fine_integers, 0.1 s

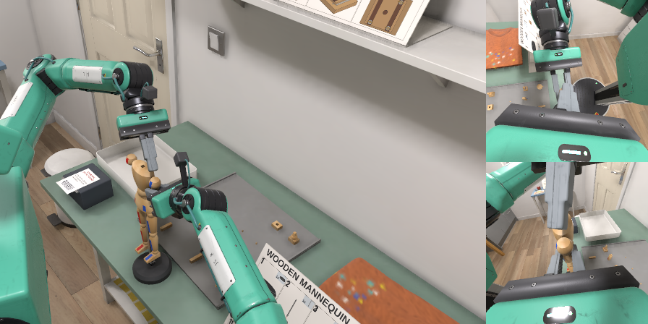R 405 169 1104, -29 86 -41, 94 33 2, 18. L 405 170 1176, -1 -70 -71, -100 2 -1, 0. Base. Camera 247 -639 1795, 34 73 -60, 92 -39 5
40540,16894,110395,-12039,-17105,-7961,1784,40479,16986,117638,17495,-17849,7227,0,0,0,0

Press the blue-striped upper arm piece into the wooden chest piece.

40524,16901,110387,-12066,-17153,-7908,0,40487,17007,117640,17491,-17845,7233,0,6,10,1
